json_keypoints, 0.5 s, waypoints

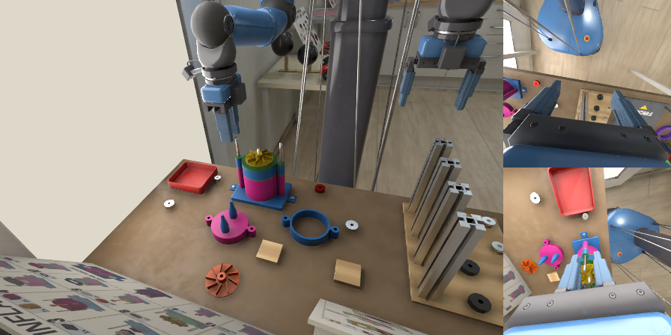R 360 -238 168, 0 1 -100, -100 1 0, 26. L 213 171 213, 0 0 -100, 0 100 0, 94. Base. Camera 830 22 462, -73 -33 -60, -36 93 -8
{"right": {"points": [360.5, -239.8, 287.7, 383.0, -238.6, 167.6, 337.0, -238.2, 167.8]}, "left": {"points": [213.0, 170.4, 333.1, 212.9, 227.5, 213.2, 212.9, 113.5, 213.1]}, "base": [0.0, 0.0, 0.000]}

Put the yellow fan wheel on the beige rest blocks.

{"right": {"points": [366.7, -171.7, 255.9, 389.2, -169.2, 135.8, 343.1, -168.9, 136.0]}, "left": {"points": [212.5, 170.9, 332.8, 212.5, 228.0, 212.8, 212.5, 114.0, 212.8]}}
